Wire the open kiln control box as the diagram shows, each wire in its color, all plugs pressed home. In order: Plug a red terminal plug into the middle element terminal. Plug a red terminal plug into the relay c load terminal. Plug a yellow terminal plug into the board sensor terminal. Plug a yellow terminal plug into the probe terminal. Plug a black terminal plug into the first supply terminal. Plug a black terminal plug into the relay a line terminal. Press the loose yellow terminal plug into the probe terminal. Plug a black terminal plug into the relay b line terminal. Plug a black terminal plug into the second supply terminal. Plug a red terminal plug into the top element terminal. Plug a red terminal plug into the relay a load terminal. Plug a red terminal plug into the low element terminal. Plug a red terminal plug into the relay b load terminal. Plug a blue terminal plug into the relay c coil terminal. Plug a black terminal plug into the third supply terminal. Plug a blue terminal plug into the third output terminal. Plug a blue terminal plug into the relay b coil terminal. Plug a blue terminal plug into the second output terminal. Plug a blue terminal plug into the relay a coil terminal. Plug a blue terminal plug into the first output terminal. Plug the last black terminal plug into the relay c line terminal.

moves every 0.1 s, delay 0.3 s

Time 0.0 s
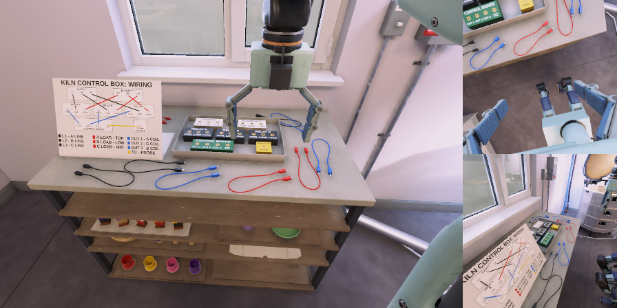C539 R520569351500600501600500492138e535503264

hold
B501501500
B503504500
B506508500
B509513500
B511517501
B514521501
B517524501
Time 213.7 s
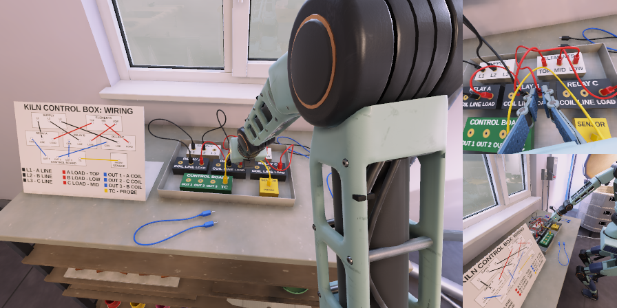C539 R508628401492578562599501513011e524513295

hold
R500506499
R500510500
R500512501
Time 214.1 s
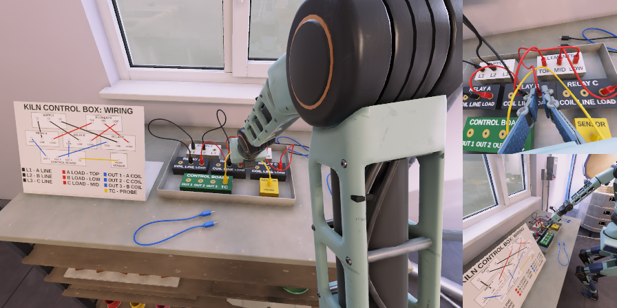C539 R508628401492578562599501512011e524513295

R500513500
R500513500
R500509500499500500500
R500505501
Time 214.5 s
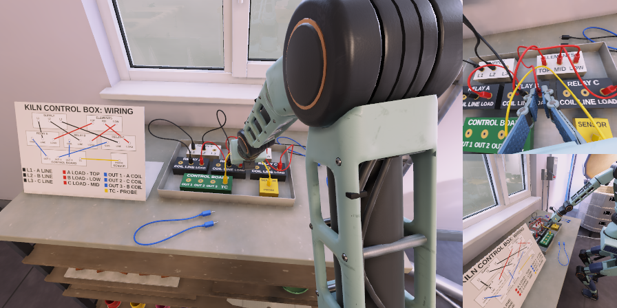C539 R508630401492578562599501513011e523514297

R500501501
R500500501
R500499500
hold
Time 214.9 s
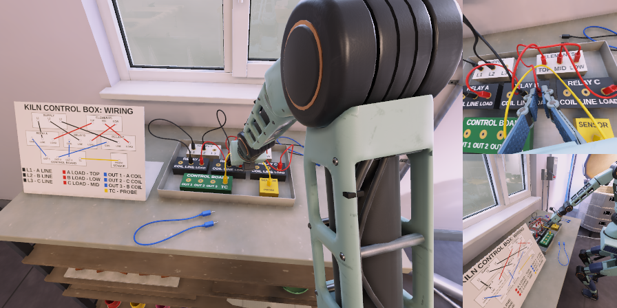C539 R508630401492578562599501513011e523514296

hold
R500499500500500500510
R500500500500500500506
hold
R500500500
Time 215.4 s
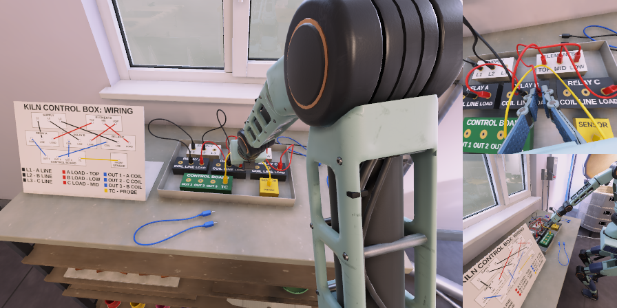C539 R508630401492579561599501513013e524513296

R500497497
R501492494
R502486489
R502480485
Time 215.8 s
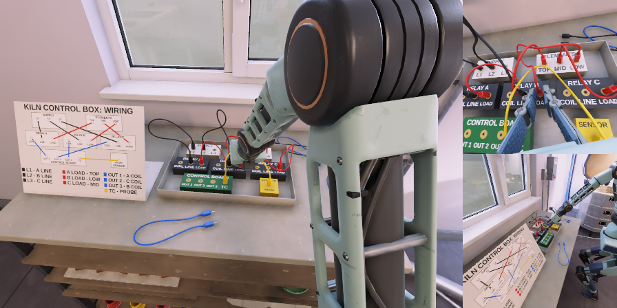C539 R508629400492579561599501513017e524513295

R503475480
R503470477
R503467473
R503464472
